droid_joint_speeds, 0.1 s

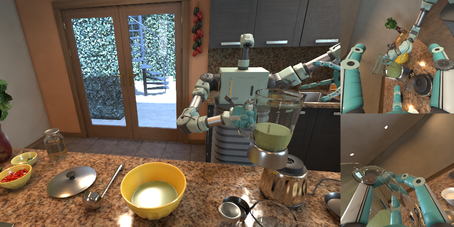R joints 61 20 -61 106 -14 -83 -106, 686 -90 412, 93 -5 35, 31 -39 -87, 4, tips 0 -16 147, 3 1 143, -11 1 145. L joints -20 130 9 102 9 80 114, 439 215 475, 7 -98 -19, -91 2 -42, 142, tips 0 82 147, 71 -41 147, -71 -41 147. Torso joints 474. Camera 1306 -230 666, -91 -17 -37, -17 98 -3

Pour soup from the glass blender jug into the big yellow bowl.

[0.09, 0.43, 0.06, -0.08, 0.12, 0.27, -0.04, 0.88, 0.000, 0.000, 0.000, 0.000, 0.000, 0.000, 0.000, 0.000, 0.000, 0.01, -0.01, -0.01, 0.00, -0.01, 0.01, 0.00, 0.00, 0.000, 0.000, 0.000, 0.000, 0.000, 0.000, 0.000, 0.000, 0.000, -0.002]
